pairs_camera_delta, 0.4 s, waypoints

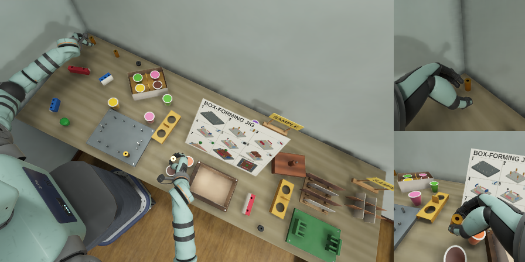R -101 119 833, -56 -13 82, 61 -73 30, 14, tips 13 24 104, 18 50 105, 4 52 105. L -560 -465 1010, 33 -20 92, 75 65 -13, 34, tips 12 -16 105, 18 -63 105, 4 -63 106. Base. Camera 964, 11 -30 -95

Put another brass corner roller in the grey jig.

R: position x=+0 y=+0 z=+0 grip=-14 thumb thumb_x=+2 thumb_y=+15 thumb_z=-4 index index_x=-1 index_y=-9 index_z=-4 middle middle_x=+0 middle_y=-6 middle_z=-2 | L: position x=-33 y=-32 z=+29 rotation rx=+1.1 ry=-2.3 rz=-6.4 grip=-1 thumb thumb_x=+0 thumb_y=+0 thumb_z=+0 index index_x=+0 index_y=+0 index_z=+1 middle middle_x=+0 middle_y=+0 middle_z=+0 | base forward=+0 left=+0 turn_left=+0.0
